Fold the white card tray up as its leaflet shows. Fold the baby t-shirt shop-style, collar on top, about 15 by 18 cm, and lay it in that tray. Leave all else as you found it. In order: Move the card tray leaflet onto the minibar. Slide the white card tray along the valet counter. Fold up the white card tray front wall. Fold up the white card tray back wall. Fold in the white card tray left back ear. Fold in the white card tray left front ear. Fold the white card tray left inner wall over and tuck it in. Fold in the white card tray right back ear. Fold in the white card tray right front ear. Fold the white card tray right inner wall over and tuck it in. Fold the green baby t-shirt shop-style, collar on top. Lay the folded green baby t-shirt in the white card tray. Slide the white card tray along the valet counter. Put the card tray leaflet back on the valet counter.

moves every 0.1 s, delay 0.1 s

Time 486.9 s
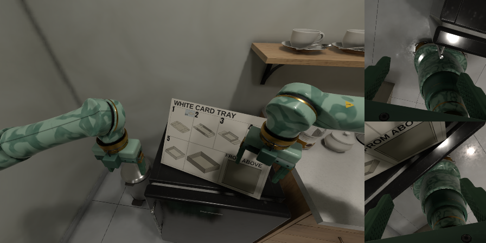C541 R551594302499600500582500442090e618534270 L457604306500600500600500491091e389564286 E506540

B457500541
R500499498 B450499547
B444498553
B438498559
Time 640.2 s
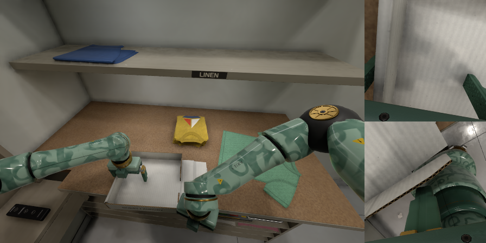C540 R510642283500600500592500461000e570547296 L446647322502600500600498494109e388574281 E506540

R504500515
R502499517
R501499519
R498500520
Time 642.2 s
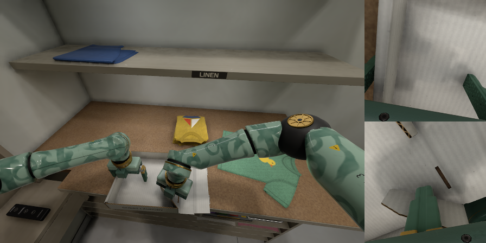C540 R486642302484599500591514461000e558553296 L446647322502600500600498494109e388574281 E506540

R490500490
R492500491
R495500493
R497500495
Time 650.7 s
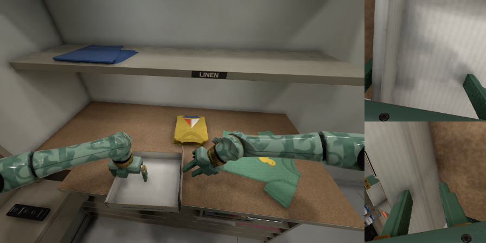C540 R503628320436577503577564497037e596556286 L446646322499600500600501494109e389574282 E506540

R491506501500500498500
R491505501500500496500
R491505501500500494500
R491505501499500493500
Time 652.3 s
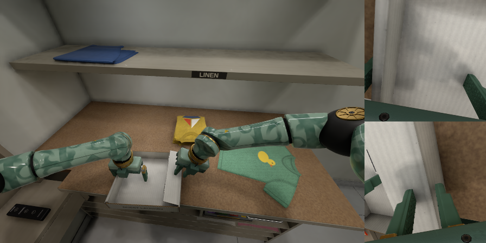C540 R496632320459591502591541496027e577547295 L446646322499600501600501494109e389574282 E506540

R498507501500500492500
R499507501500500490500
R499507501499500489500
R499507501499500490497
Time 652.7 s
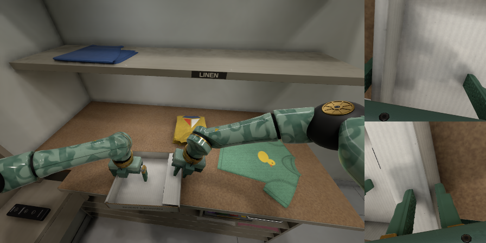C540 R495634320471596501596529496027e570544296 L446646322499600501600501494109e389574282 E506540

R500507501500500490500
R501507501500500490500
R501506501500500491500
R501507501499500492500
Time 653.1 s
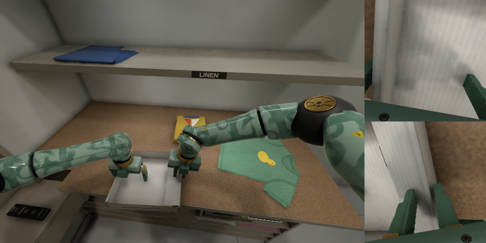C540 R495634320483599501598517496024e562542297 L446646322499600501600501494109e389574282 E506540

hold
hold
hold
R501507501500500498500
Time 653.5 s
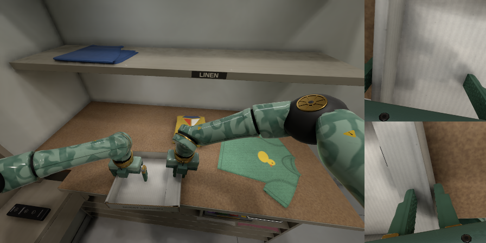C540 R495635320486599500599514496024e560542297 L446646322499600501600501494109e389574282 E506540

R502507501500500498497
R502508501500500497500
R503509501500500496497
R502509501500500496500
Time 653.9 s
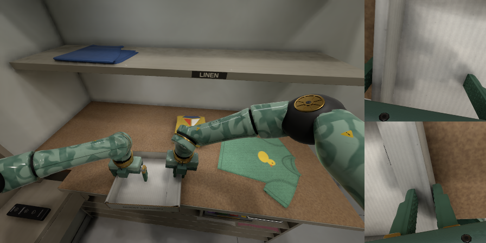C540 R495635320489599500599511497021e558542297 L446646322499600501600501494110e389574282 E506540

R502510501500500495500
R502511501500500495500
R502512500500500496500
R502511500499500497500
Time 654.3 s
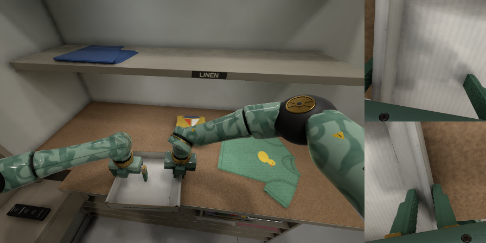C540 R495637320494600501600506496021e555542297 L446646322499600501600501494110e389574282 E506540

R502511500499500497500
R501510500500500497503
R501510500500500497500
R501509500
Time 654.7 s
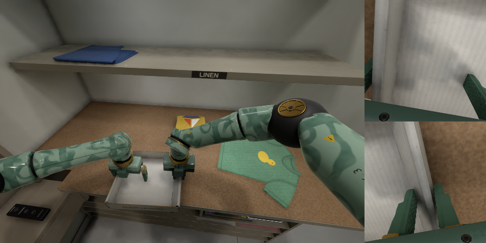C540 R495640320498600500600502496024e552544297 L446646322499600500600501494110e389574282 E506540

R501507500500500498500
R501507500500500498500
R501507500500500498503
R501507500500500498500e497509500
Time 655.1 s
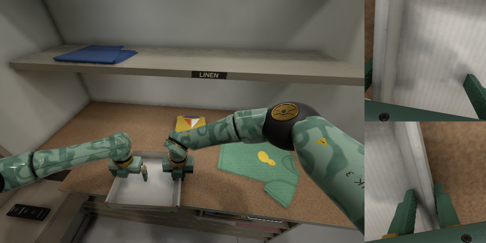C540 R494642320499600500600501496028e550546296 L446646322499600500600501494110e389574282 E506540

R502506500500500498500e500511500
R502505500e501509500
R502503501500500499500e500506500
R502503501e500505500
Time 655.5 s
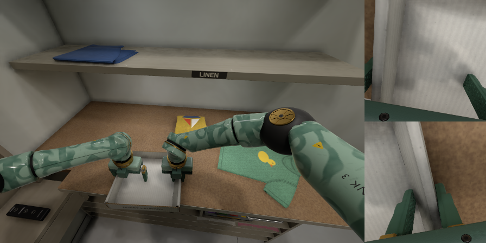C540 R494643320501600500600499496028e550549296 L446646322499600500600501494110e389574282 E506540

hold
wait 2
R502501500500500499497
R502501500500500500490
hold
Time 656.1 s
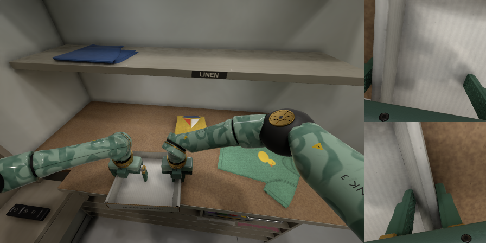C540 R494643320501600500600499496027e551549296 L446646322499600500600501494110e389574282 E506540

R502501500500500500490 L499506499500500503500
R502501500500500501490
R502500500500500501490
R502500500499500501490
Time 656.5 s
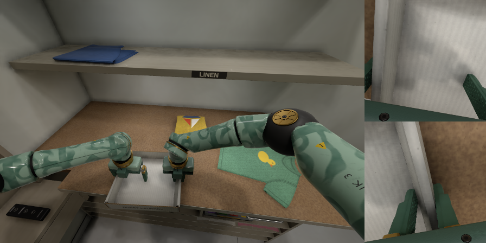C540 R495643320498600500600502496021e553549296 L446646322499600501600501494109e389574282 E506540

R502500500499500500490
R501500500500500500490
R502500500500500501491
R502500500500500501491
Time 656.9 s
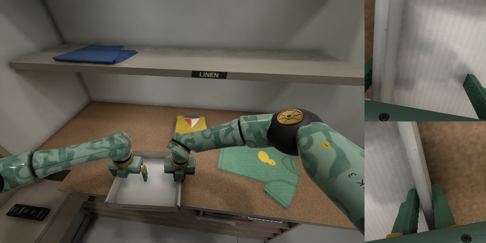C540 R495643320495600500600505496018e555549296 L446646322499600500600501494109e389574282 E506540

R502500500500500501500
R501500500500500502500
R501500500
R501500500
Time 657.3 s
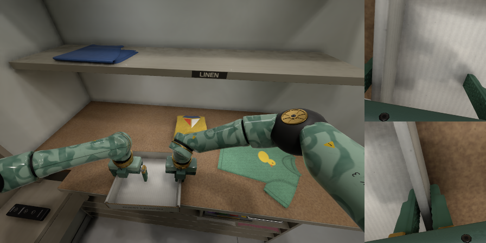C540 R496643320493600500600507496014e557549297 L446646322499600501600501494109e389574282 E506540

R501500500500500501490
hold
R500500500500500500494
R500500500500500500494
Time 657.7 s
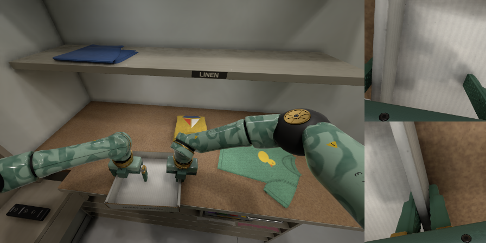C540 R496643320492600500600508496012e557549297 L446646322499600501600501494109e389574282 E506540

R500500500500500500494
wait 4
R500500500500500499500
R501500500500500498500
R501500500500500498500
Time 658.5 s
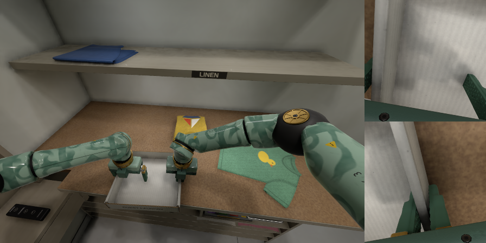C540 R496643320493600500600507496011e557549297 L446646322499600500600501494109e389574282 E506540

R501500500500500497500
R501500500500500497500
R501501500499500497500
R501501500499500497500
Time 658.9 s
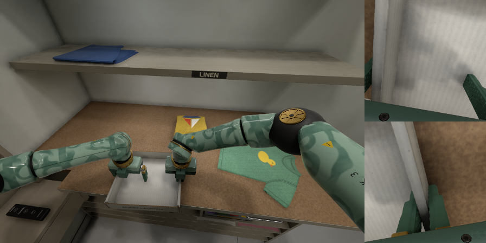C540 R496643320497600500600503496010e555549296 L446646322499600500600501494109e389574282 E506540

R501501500500500497500
R501501500500500497500
R501501500500500497500
hold
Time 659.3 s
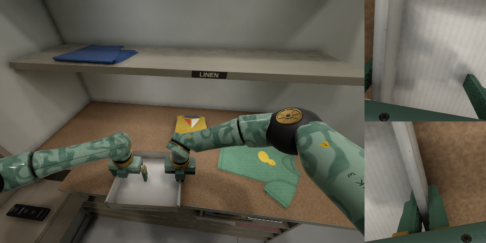C540 R496643320499600500600501496010e553549296 L446646322499600501600501494109e389574282 E506540

R501501500500500498500
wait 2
R501502501500500498504
hold
R501503500
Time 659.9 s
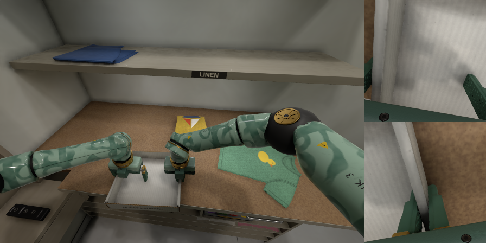C540 R496643320500600500600500496009e553549296 L446646322499600501600501494109e389574282 E506540

R501504500
R501506500500500499500
R501507500
R501508500
R501509500500500500500
R501510500
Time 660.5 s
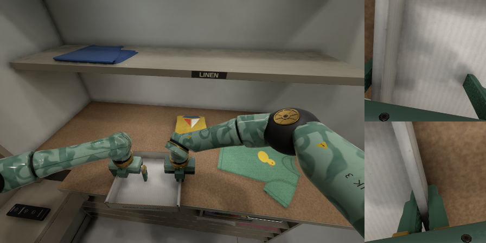C540 R496643320500600500600500496009e553549297 L446646322499600501600501494109e389574282 E506540

R501511500
R500510500
R500510500
hold
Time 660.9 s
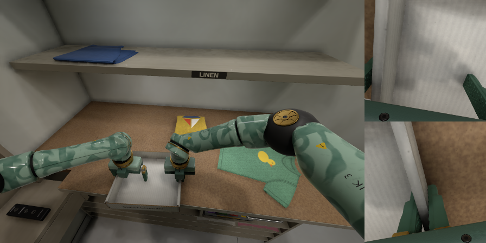C540 R496644320500600500600500496009e552549297 L446646322499600501600501494109e389574282 E506540

hold
hold
R501504500499500500490
R501501500499500500511
R501500500
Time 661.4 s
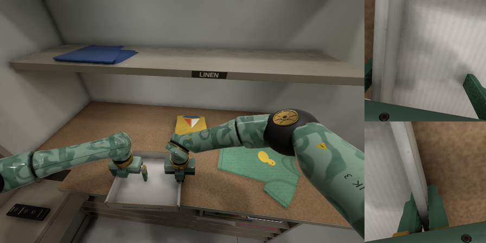C540 R496644320500600500600500496020e553549296 L446646322499600501600501494109e389574282 E506540

hold
hold
hold
R499498500
R498495500500500500505
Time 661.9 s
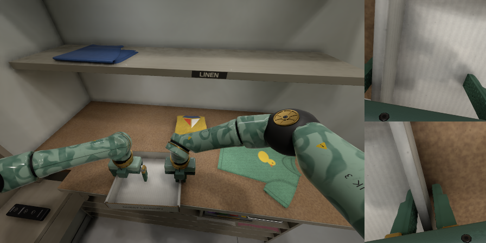C540 R497644320500600499600500496020e553549296 L446646322499600501600501494109e389574282 E506540

R498491501
R499488501
R499485500
R499483500500500501503
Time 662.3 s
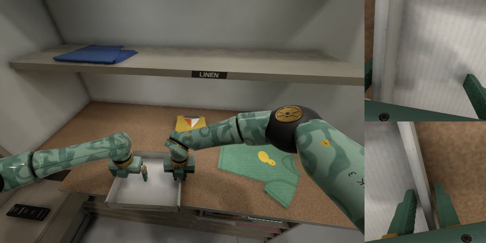C540 R496640320500600500600500496025e553545297 L446646322499600501600501494109e389574282 E506540

R499483500
R499485501
R499491500
hold
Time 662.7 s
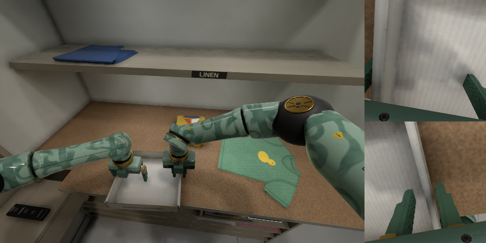C540 R495633320499600500600501496028e554541297 L446646322499600501600501494109e389574282 E506540

hold
hold
R497496501
R494493501
R491495501
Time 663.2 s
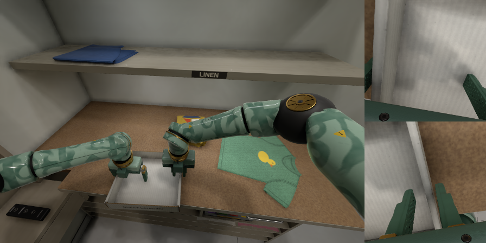C540 R494631320500600500600500496028e553540297 L446646322499600501600501494109e389574282 E506540

R490500500
R494503500
R498504500
R500505501
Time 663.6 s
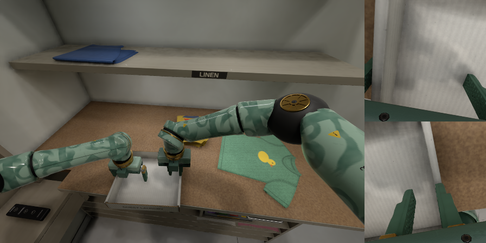C540 R492631320500600500600500496028e551541296 L446646322499600501600501494109e389574282 E506540

R500505500
R500507500
R500509500
hold
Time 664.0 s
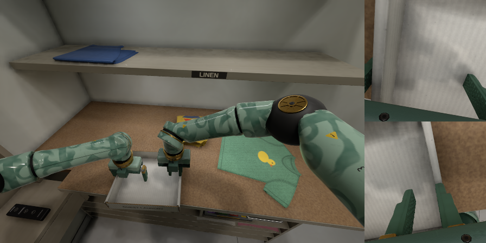C540 R491632320500600500600500496028e550542297 L446646322499600501600501494109e389574282 E506540

R501509500
hold
hold
R501505500 L499503499
